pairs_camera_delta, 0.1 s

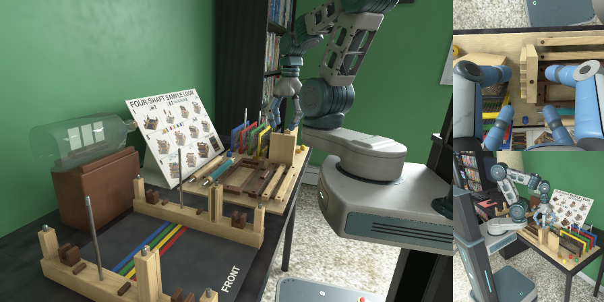R 209 -101 931, -4 95 32, -94 7 -34, 69, tips 0 -44 158, 44 0 158, 0 44 158, -44 0 158. Base. Camera 388, 2 -94 -33

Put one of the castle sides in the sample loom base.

position x=+0 y=+10 z=+2 rotation rx=+0.7 ry=+0.6 rz=-0.6 grip=-18 thumb thumb_x=+0 thumb_y=+6 thumb_z=-1 index index_x=-8 index_y=+0 index_z=-2 middle middle_x=+0 middle_y=-8 middle_z=-2 ring ring_x=+8 ring_y=+0 ring_z=-2 | base forward=+0 left=+0 turn_left=+0.0
